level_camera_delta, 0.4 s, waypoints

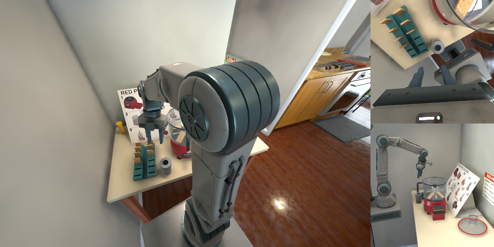R -134 423 370, -3 98 -21, 99 0 -13, 44. Base. Camera 684, 0 66 75, 100 0 0

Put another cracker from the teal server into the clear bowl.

R382577519515475500500
